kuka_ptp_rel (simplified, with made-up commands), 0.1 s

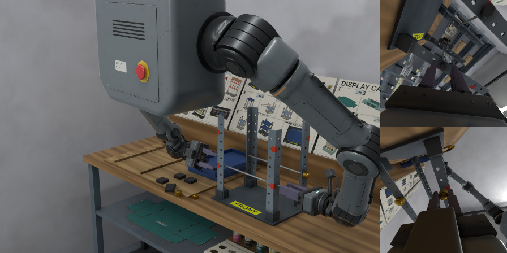R joints 43 33 -100 63 14 61 -127, 425 -41 127, -4 100 0, -100 -4 8, 24. L joints 35 49 -85 53 -13 84 -39, 410 278 128, 5 -100 0, 42 2 91, 37. Torso joints 633. Base. Camera -687 -983 754, 59 75 -28, 79 -62 -1

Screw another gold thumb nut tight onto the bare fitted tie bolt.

R: PTP_REL {A1 -0.02, A2 0.06, A3 -0.07, A4 0.23, A5 0.02, A6 -0.18, A7 -0.05}
R: GRIP(1.2)
L: PTP_REL {A1 -0.22, A2 0.08, A3 0.24, A4 0.76, A5 -0.01, A6 -0.68, A7 -0.01}
